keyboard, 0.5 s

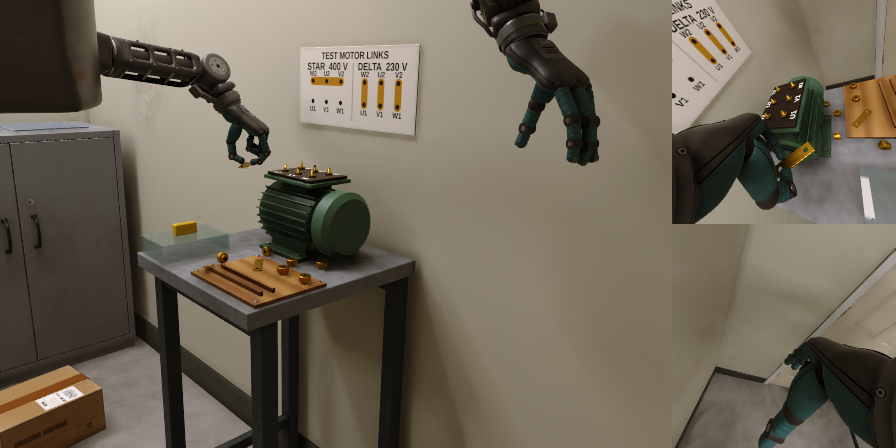R 288 84 733, 2 100 4, 41 3 -91, 96, tips 15 -12 123, 21 106 124, 4 106 125, -13 107 122. L -195 205 1261, -5 100 -1, -98 -5 18, 6, tips 18 -30 108, 18 -59 109, 6 -45 63, -10 -43 56. Base. Camera 370, 1 26 97, 100 -2 0

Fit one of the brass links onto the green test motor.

L> d39 r40 s8 e19 j2 x6
